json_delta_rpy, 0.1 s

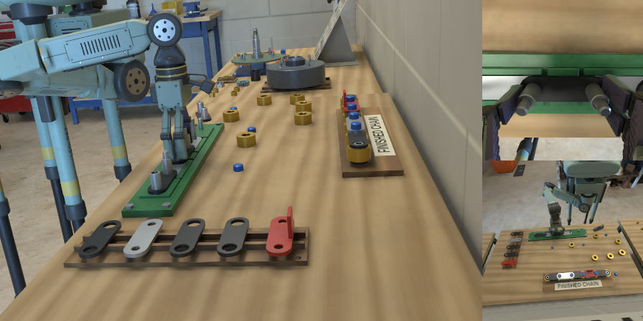R 472 -252 40, 0 0 -100, 11 -99 0, 94. Base. Camera 888 -1264 380, -26 91 -33, 97 24 -9

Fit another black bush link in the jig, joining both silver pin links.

{"arm": {"position": {"x": 0.0, "y": 0.1, "z": -0.5}, "rotation": {"roll": -0.1, "pitch": 0.0, "yaw": 0.0}, "grip": 0.90}}
